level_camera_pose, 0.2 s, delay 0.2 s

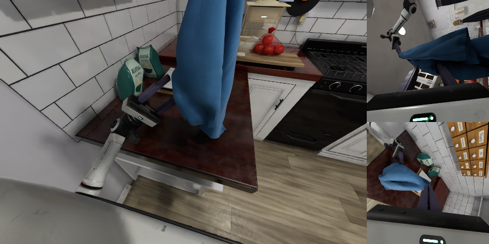R 87 -140 323, -38 71 60, -15 -68 71, 3. L -29 213 330, 79 -59 15, 58 81 11, 61. Base. Head 14 49. Camera 1324, 0 75 66, 100 0 0
R522465331462571560485432571003 L493553333579441515558581511061 B500500500 E500500

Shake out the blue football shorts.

R522465331462570560485431571003 L499548334579441515558581511061 E501499
